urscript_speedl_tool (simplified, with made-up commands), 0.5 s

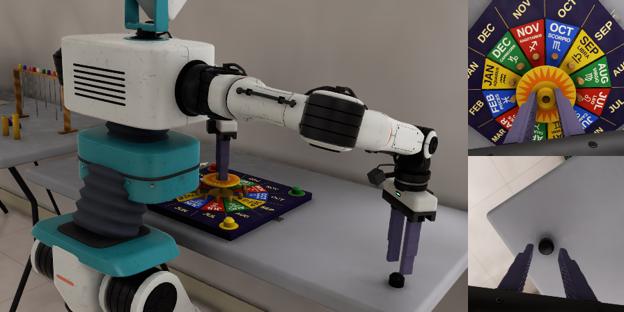R 363 520 1001, 0 100 0, -20 0 98, 45. L -17 492 1445, 0 100 0, 24 0 -97, 31. Base. Camera 573, 1 29 96, 100 -4 0

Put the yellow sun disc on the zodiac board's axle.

right: speedl(in_tool([0.000, 0.000, 0.000, 0.00, 0.00, 0.00]), a=5)
right: rq_move(166)
left: speedl(in_tool([0.000, -0.001, 0.012, 0.00, 0.00, 0.00]), a=5)
left: rq_move(213)
set_base([0.000, 0.000, 0.000])
